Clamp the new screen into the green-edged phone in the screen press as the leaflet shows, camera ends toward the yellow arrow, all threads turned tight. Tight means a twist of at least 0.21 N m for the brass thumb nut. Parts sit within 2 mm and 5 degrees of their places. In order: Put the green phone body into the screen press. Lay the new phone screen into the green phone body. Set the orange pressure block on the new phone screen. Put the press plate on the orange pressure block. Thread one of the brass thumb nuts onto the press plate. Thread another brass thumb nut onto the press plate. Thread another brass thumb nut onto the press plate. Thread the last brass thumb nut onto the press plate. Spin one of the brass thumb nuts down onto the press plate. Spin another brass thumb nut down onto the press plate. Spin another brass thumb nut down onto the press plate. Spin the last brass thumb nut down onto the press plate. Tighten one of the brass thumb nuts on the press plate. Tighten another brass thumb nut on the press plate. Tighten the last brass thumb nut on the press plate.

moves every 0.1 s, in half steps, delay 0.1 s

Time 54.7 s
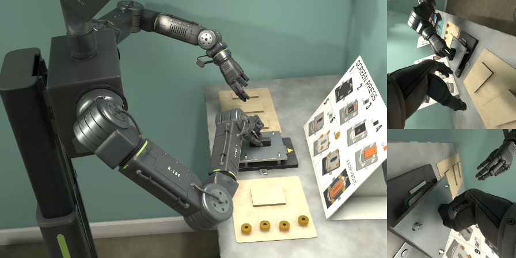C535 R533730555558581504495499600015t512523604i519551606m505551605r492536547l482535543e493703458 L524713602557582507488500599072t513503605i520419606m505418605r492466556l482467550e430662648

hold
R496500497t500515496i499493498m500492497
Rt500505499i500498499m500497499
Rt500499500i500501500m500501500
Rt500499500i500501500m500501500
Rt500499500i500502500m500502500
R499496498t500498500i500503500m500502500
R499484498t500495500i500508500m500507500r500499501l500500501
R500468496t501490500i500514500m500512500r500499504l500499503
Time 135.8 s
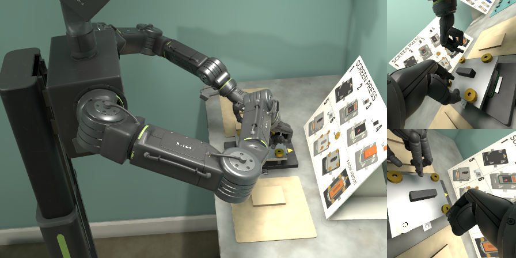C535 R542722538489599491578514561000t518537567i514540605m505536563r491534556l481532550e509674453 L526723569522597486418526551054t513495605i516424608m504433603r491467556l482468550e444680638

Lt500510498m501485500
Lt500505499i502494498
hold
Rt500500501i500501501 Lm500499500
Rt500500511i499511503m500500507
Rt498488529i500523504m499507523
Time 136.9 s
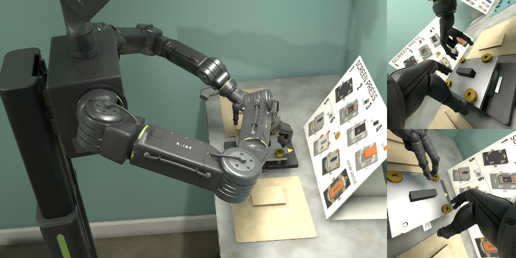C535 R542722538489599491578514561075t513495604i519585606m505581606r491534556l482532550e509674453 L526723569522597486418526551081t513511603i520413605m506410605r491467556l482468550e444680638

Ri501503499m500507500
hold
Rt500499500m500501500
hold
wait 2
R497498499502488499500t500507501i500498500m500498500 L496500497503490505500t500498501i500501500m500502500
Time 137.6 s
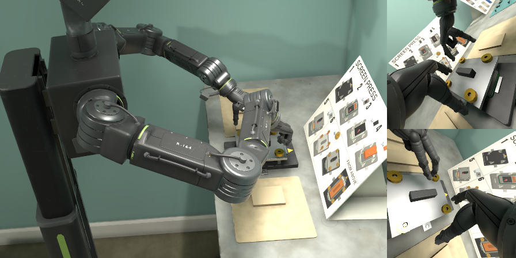C535 R542722538489599491578514561081t512490603i520589604m505590605r491534556l482532550e509674453 L526723569522597486418526551081t513511603i520413605m506410605r491467556l482468550e444680638

R500500500502476499500t500513501i500493501m500492500 L492502497504480509500t500492501i500507500m500508500
R503500501504458500500t500516501i500488501m500488500 L486504493506464517500t500488501i500510500m500512500
R504502505506444499500t500513500i500486500m500488500 L483504492507452521500t500488501i500508499m500512500
R505502506508426498500t500506500i500488500m500488500 L479508492510438526500i500509499m500512500
R507504506508414498500t500506500i500499500m500497500 L479510492511432528500t500496499i500504500m500505500e543532460
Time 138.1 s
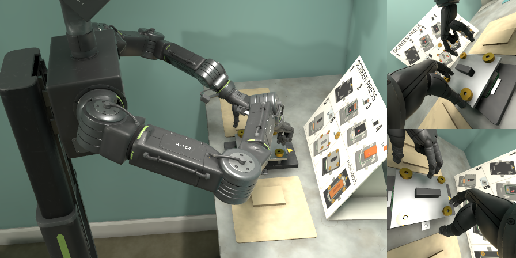C535 R542723538492599491557512581053t513508604i520573605m505575605r491534556l482532550e509673452 L524724568513599494406514530058t513496606i519426605m505425605r491467556l482468550e446684635

R510504507511406499500t501514499i500495500m500493499r500500498l500501499 L480522494510438526500t500497498i500505500m500505500e543528460
R511502508513400499500t500501500i500498500m500497500r501500500l500501500 L484530494507452521500t500502500m500502500e538518467
R511502508513398499500i500497500 L489534496506470513500t500491500i500508500m500508499r500499498l501499499e526508479
R509504509513398499500r500500501l500500501 L493530499t500496500i501500500m500501500r500499500l500499500e517500490
R509508509513400499500t500497500 L496520500t500491500i500503500m500503500r500500499l500500499e510496498
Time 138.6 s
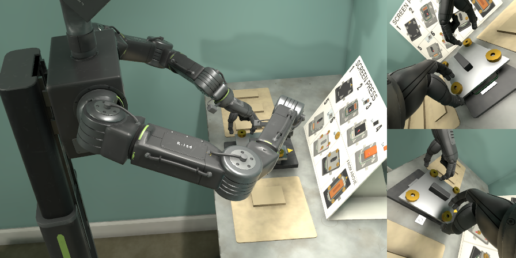C535 R545724540498600494493506600046t513511604i520570605m505570605r492534555l482533550e510674458 L521730567500600501400500500045t513490605i520434605m505433605r491466555l482467550e453687629

R506512508513406499500 Lt500501499i500497500m500497500r500500501l500500501
R503518507510422498500e509492580 Lm500498500l501500500
R503526505508438498500e505486573
R501528502504462498500e502488552
R502526499e501494535
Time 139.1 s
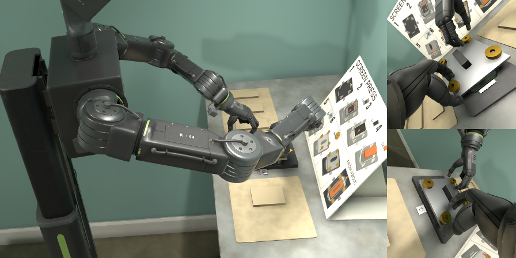C535 R547728542500600500444500583047t513510604i520569605m505570605r492534556l482533550e511673472 L521731568500600501400500499048t513491604i520431605m506430605r491466556l482467550e453687629

R499518498
hold
hold
Rm500503500
hold
hold
Rm500504501
Rm500505501
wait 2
Rt500505500i500495500m500496500 Lt500494500i500505500m500505500
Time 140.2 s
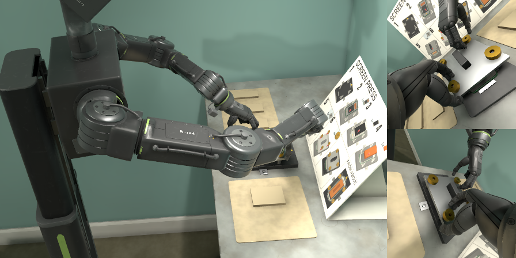C535 R547731541500600500442500581047t513509604i520569605m505569606r492534556l482533550e511673473 L521731567500600501400500499048t513491604i520431605m506430605r491466556l482467550e453687629

Rm500495500
Rt500505500i500495500m500495500 Lt500494500i500505500m500505500
Rt500504500i500495500m500494500 Lt500496500i500505500m500505500
Rt500504500i500495500m500494500 Lt500496500i500505500m500505500
Rt500504500i500495500m500494500 Li500505500m500505500
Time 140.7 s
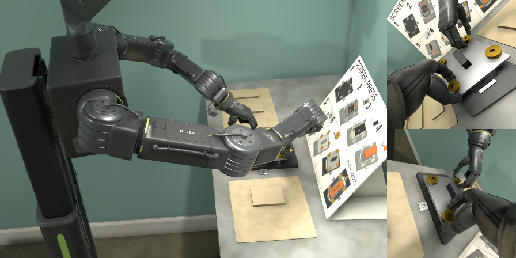C535 R547731542500600500442500581032t513516604i520561605m505560606r492534556l482533550e511673474 L521731568500600501400500499033t513484604i520439605m505438605r491466556l482467550e453687629

Rt500504500i500495500m500494500 Lt500497500i500505500m500505500
Rt500504500i500494500m500494500 Lt500497500i500505500m500505500
Rt500504500i500494500m500496500 Lt500497500i500505500m500505500
Rt500504500i500494500m500500499 Lt500497500m500505500
Rt500504499i500497499m500496498 Lt499496501i500500499m500500499
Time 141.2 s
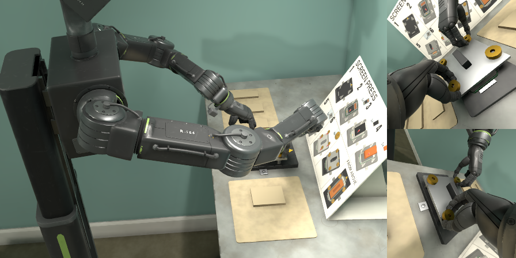C535 R547731542500600500442500581022t513520605i520555606m505556606r492534556l482533550e511673474 L521731568500600501400500499023t513480605i520444606m506444606r491466556l482467550e453687629

Rt501513497i499494498m500491497r500500498l501500498 Lt499500500i500502499m500502499
Rt501515496i498492497m499490497 Lt500492498i499507498m500506498r500500499l500500499
Rr500500497 Lt502484495i499511498m499510497r500500497l500500498
Rt501515495i499491497m499490496l501500498 Lt502479493i498513497m499512496
Rt501517495i499490497m500489496r500500498 Li498512496l501500498
R499498498500510500500t501518495r500500498l500500498 L497498499500512500500t502479493i498513496m500512496r500500498l501500498
R498498496500530500500i498490497r500500498l500500498 L497498499500536500500r500500498
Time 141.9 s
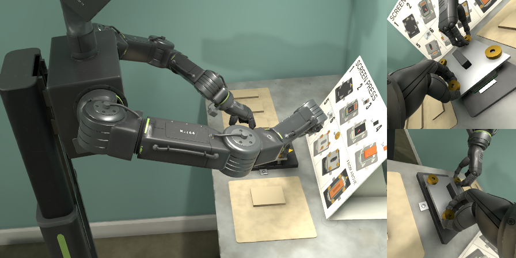C535 R547731542500600500442500581020t513522604i521554605m505554606r492533552l483533547e511673473 L521731568500600501400500500020t513478604i520446605m505446605r491466553l482467548e453687630

R498498496500556500500t501519494i498489497m500489495r500500498 L497498499501566502500m500511495r500500498l500500498
R498498496502582499500t502521493i497488496m500487495r500500498l500500498 L496498497501594502500
R496498497502592499500t504521493r500500498e494494417 L496498497499614503500r500500498l500500498
R496498497502586499500r500501498l500501498 L497498499498624501500
R496496497504566500500t508520493i498488496 L497498499497626499500
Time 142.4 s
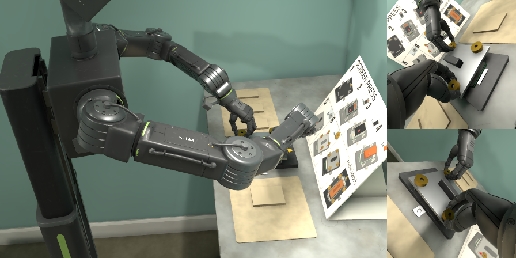C535 R547731542500600499483501598018t508523604i520554605m506554606r492533549l482533544e511673459 L521731567499600502415498552019t513478604i521446606m505446605r492466550l482467545e452678635

R496496497504540500500 L498498501497628499500m500512495r500499498l500499499
Rt512520493m499487494r500501499l500501499 L498498501497628499500
Rt514520493m498486493 L500498500498630501500
L497498499496622502500
Rt516520493r499501500 L497498499496608502500e568496446
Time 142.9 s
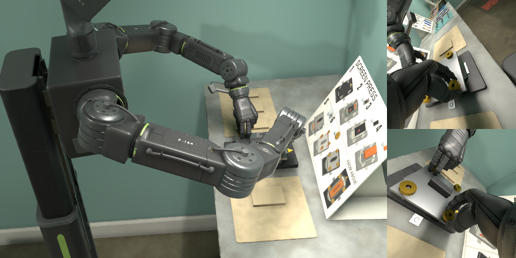C535 R547731542500600501505499600017t505524603i521553605m505555606r492535547l482535543e510672456 L521731568500600502486498599019t515477604i521445606m505446605r492465548l482466544e461676630

L497498499498580501500e558486458
Rt517520493i497488496m500486494 L497498499500548500500
hold
Lt496480493i498514496m500510496r500499499l500499499
hold
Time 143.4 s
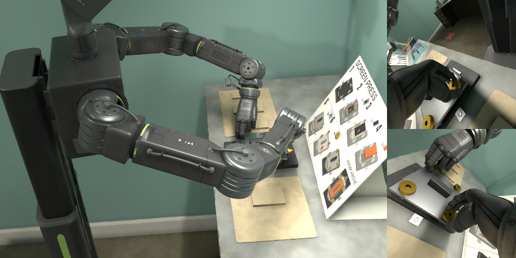C535 R547731542500600501505499600017t506524603i521553605m505554606r491535547l482535543e510672456 L521731567500600500529500596019t517477604i520445606m505446605r492465548l482466544e467674625

hold
Lt494480493r500499499
hold
hold
R497498499498530501500
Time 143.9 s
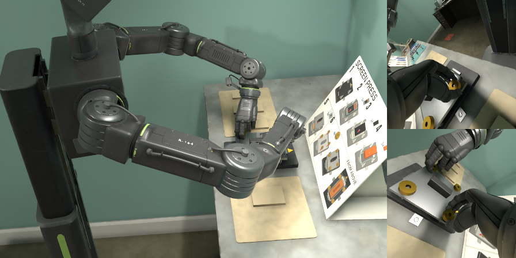C535 R547731542500600501505499600017t506524603i521553605m505554606r491535547l482535543e510672456 L521731567500600500529500596019t516477604i520446606m505446605r492464547l482465543e467674625

R497498499498552501500t517521493i496487495r500501499
R497496499500550500500e503478488
R495496498502532499500 Lt493480493
Ri497485495m500490496
hold
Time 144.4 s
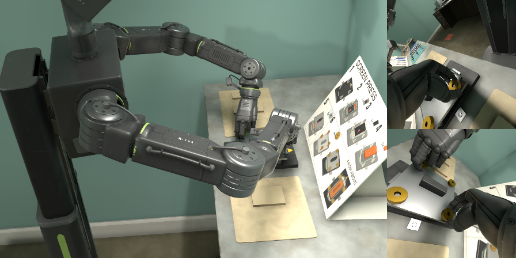C535 R548731542500600500528500596014t507525603i519555605m505550604r491536547l482535542e511669453 L521731567500600500529500596019t516477604i521446606m505446605r492464547l482465543e467674625

hold
hold
hold
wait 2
Lt492480493
hold
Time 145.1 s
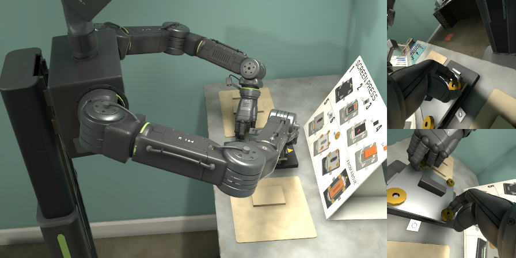C535 R548731542501600501529499596015t507525603i518555606m505550605r491536547l482535542e511669453 L521731567500600500529500596019t515478604i521446606m505446605r492464547l482465543e467674625

hold
R489498501498498501500t509510498i500492498m500496498 L498498501500498500500t496489497i499507498m500505498
R489498501498496501500t501500500i500499500m500499500 L498498501500496500500t501500500i500499500m500501500
R489498501498492501500t500499500i500501500m500501500 L498498501500492500500t501501500m500499500
R491498500500490500500t501498500i499502500m500501500 L497498499502484499500t500502500i500499500m500499500
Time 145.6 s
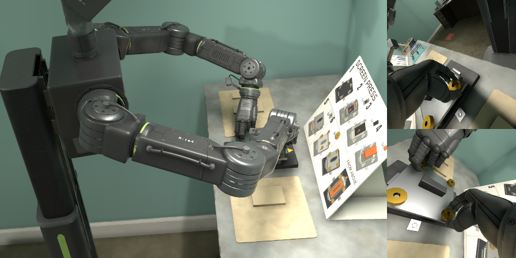C535 R548731542501600500527500596018t505524603i519556606m505552606r491536547l482535542e511669454 L521731567500600500527500596022t516479604i521444606m505444606r492464547l482465543e467674626

R491498500500490500500t502498500i499502500m500502500 L497498499502464499500t500502500i500499500m500498500
Rt502497500i499502499m500502499 L497498499502440499500t500502500i500498500m500498500
R494500501t504491500i500508499m500511499r500499503l500499503 L496500502499410498500t499507500i500490499m500492499r500501503l500501503
Rt506489501i501509500m501514499 L496500502499386498500t498507500i500488498m500491499e445486548
Rt505493501i502506500m501513499r500498506l501498505 L496500500499370498500t498505500i499488499r500502506l500502505
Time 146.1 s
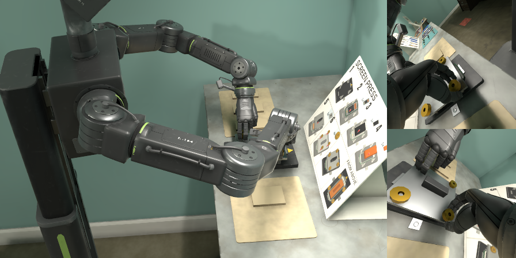C535 R547731542501600500523500597036t509515604i518565605m505563605r491535549l481534545e511670454 L521731568500600502482498598036t515485604i521437605m505437605r492465549l482466545e460673632

Ri502501500m501504500r500500503l500499502 L496498497499364498500t498502500i498492499r500501503l500500503
Rm500499501r500500503l500500501 L497498495496364497500l500500502
Rr500500502l500500501 L499498494496366495500i498499500r500500502l501500501
L500498496497378493500i499501501m500499501l500500501
Rm500499500r500500502 L503496496498396492500i500504501l500500501
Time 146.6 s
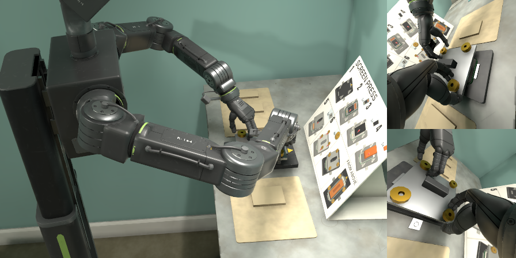C535 R547731542501600500523500597041t512512604i520566605m505566605r491534554l482533548e511670454 L520731568498600501411498546043t513487604i519429605m505434605r492466553l482467548e453675635

Rl500500501 L502496499499430494500i501504501m501499501r500500502l500500501
R497498499r500500501l500500501 Li501504500l501501501
Rr500499501l501500501 Lm500501500l501501501
Rl501500501
L497498499500498500500
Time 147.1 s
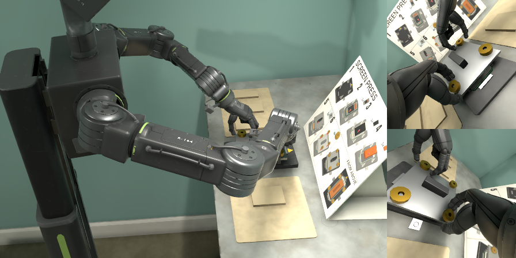C535 R547731542501600500523500597041t512512604i520566605m505566605r492534556l482533549e511670454 L521731568500600501401500517041t513487604i520434605m505434605r492466555l482467550e454680633

Rl500500501
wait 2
Lt500495500i500505500m500505500
hold
Lm500505500
Lt500496500i500504500m500505500
Lt500496500i500504500m500505500
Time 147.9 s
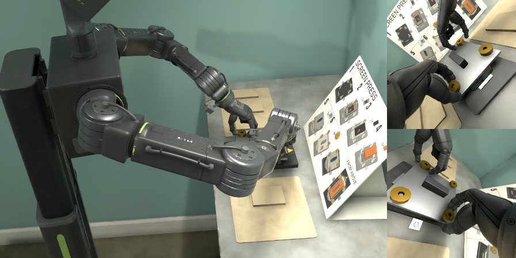C535 R547731542501600500523500597041t512512604i520566605m505566605r492534556l482533550e511670454 L521731568500600500401500516031t513483605i520439605m505440605r492466555l482467550e454680633

Lt500496500i500504500m500506500
Lt500496500i500504500m500506500
Lt500495500i500504500m500501500
Lt500499500i500499500m500502499
Lt500491497i500503499m500506497r500500499l500500499
Lt501483495i499507498m500510496r500500497l500500498
Lt502481494i499509498m499511496
